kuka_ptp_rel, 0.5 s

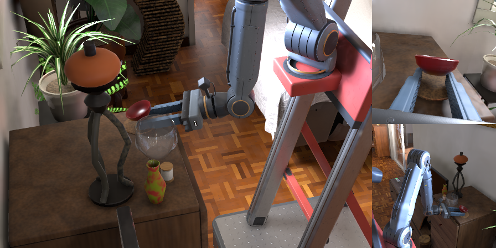R joints -35 27 145 52 -72 -7, 569 114 21, 94 -27 -22, -27 -96 0, 44. Torso joints 634. Camera 720 1493 1014, -15 -79 -59, -97 22 -4

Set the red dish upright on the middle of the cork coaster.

PTP_REL {A1 5.59, A2 -12.84, A3 -3.28, A4 8.35, A5 29.44, A6 -18.78}
GRIP(43.6)
